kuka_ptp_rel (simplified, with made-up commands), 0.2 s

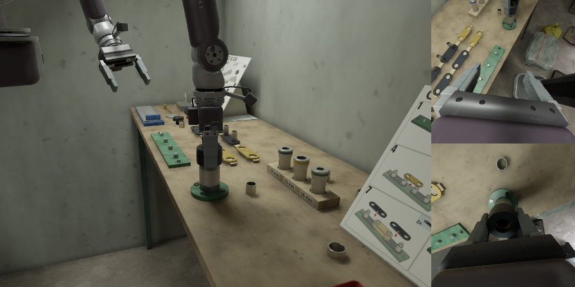R joints 22 52 16 100 0 11 -167, 407 -330 91, 0 0 -100, -58 -82 0, 58. L joints -1 23 42 100 80 43 14, 403 32 219, 7 -68 -73, -99 1 -10, 94. Torso joints 888. Base. Camera -12 -846 347, 61 72 -32, 76 -65 0

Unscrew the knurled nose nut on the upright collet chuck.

R: PTP_REL {A1 -0.01, A2 -0.03, A3 0.01, A4 0.02, A5 0.04, A6 0.00, A7 -0.30}
R: GRIP(47.6)
